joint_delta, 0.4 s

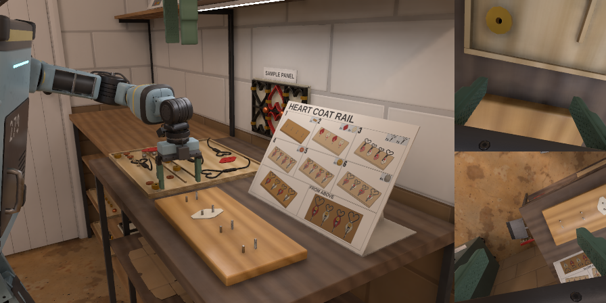R joints 147 57 -101 98 -60 113 -135, 380 -336 458, 0 0 -100, 0 100 0, 110. L joints 82 36 -86 98 74 -85 -17, 457 165 49, 0 0 -100, 98 18 0, 102. Torso joints 502. Base. Camera 269 -900 457, 29 91 -29, 95 -30 -2

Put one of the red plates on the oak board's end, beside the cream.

R503500501500501502501500 L498652499559517527411500 T499
